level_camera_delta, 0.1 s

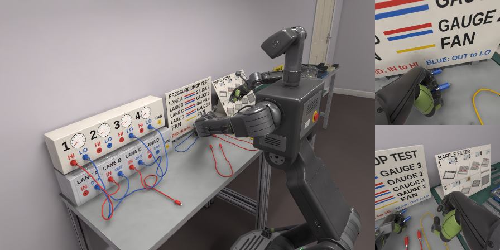R 234 550 1501, -57 81 -12, -7 9 99, 4, tips 17 33 107, 18 61 108, 6 43 74, -10 40 66, -22 39 59. L 54 742 1473, 23 89 40, 87 0 -50, 0, tips 18 -35 106, 19 -58 107, 7 -43 73, -10 -40 65, -21 -39 58. Base. Camera 738, -3 42 91, 100 6 0

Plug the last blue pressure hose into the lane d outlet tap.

R500500500500500500501t500500500i500500500m500500500r500500500l500500500 L501502500500500500499t501489494i502511494m500500497r500500497l501499497 B500500500
